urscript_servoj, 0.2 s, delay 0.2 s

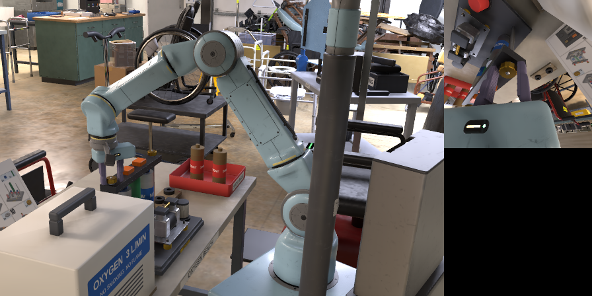R joints -17 31 9 94 -23 66 26, 543 207 239, -1 0 -100, 28 96 0, 34. Torso joints 501. Base. Camera -420 925 735, 59 -74 -32, -77 -64 4
servoj([-0.2913, 0.5341, 0.1608, 1.6418, -0.4042, 1.1492, 0.4566])
rq_move(135)
set_torso([0.501])
set_base([0.000, 0.000, 0.0000])

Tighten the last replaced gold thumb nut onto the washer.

servoj([-0.1285, 0.5291, 0.4001, 1.6968, -0.5423, 1.1387, -0.3160])
set_base([0.000, 0.000, 0.0001])
